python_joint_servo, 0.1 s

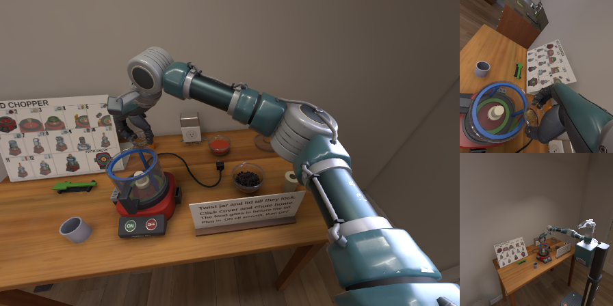R joints 93 8 -74 77 82 -69 3, 580 181 246, 7 -1 -100, 43 90 2, 41, tips 15 15 124, 24 71 125, 6 72 125, -10 43 56, -22 42 51. Torso joints 688. Base. Camera 138 -13 557, 74 -11 -67, -15 -99 0
arm.servo_j([1.620, 0.142, -1.293, 1.336, 1.437, -1.199, 0.057])
arm.gripper.move(0.041)
arm.move_thumb(0.015, 0.015, 0.124)
arm.move_index(0.024, 0.071, 0.125)
arm.move_middle(0.006, 0.072, 0.125)
arm.move_ring(-0.010, 0.043, 0.056)
arm.move_little(-0.022, 0.042, 0.051)
torso.move(0.688)
base.move(0.000, 0.000, 0.000)

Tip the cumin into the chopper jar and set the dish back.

arm.servo_j([1.654, 0.192, -1.354, 1.505, 1.262, -1.167, 0.150])
arm.gripper.move(0.026)
arm.move_thumb(0.017, 0.031, 0.122)
arm.move_index(0.023, 0.063, 0.123)
arm.move_middle(0.006, 0.064, 0.123)
arm.move_little(-0.021, 0.041, 0.051)
